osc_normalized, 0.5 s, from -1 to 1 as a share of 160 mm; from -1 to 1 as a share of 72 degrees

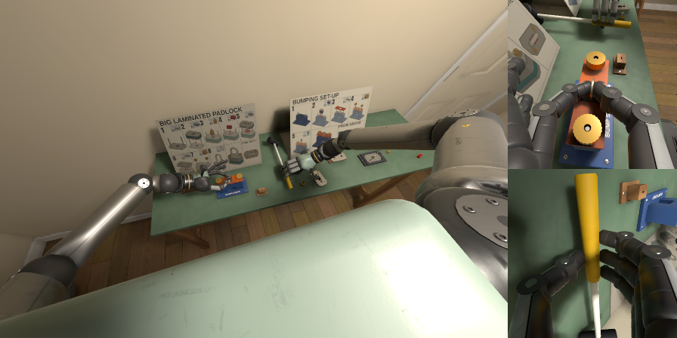R 466 -287 889, 7 73 -68, 1 68 73, 12, tips 0 -16 145, 23 14 146, 0 14 147, -23 14 146. L 482 -8 954, 4 -91 -41, -100 -3 -4, 0, tips 0 7 144, 23 -77 145, 0 -6 146, -23 -78 145. Base. Head -16 58. Camera 120 -21 1599, 50 -15 -85, -28 -96 0

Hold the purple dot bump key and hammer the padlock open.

[0.003, -0.090, 0.134, 0.285, 0.059, -0.008, 1.00, 0.000, 0.000, 0.000, 0.000, 0.000, 0.000, 0.000, 0.000, 0.000, 0.000, 0.000, 0.000, 0.000, 0.000, 0.000, 0.000, 0.000, 0.000, 1.00, 0.000, 0.000, 0.000, 0.000, 0.000, 0.000, 0.000, 0.000, 0.000, 0.000, 0.000, 0.000, 0.000, 0.000, 0.000, 0.000, 0.000]
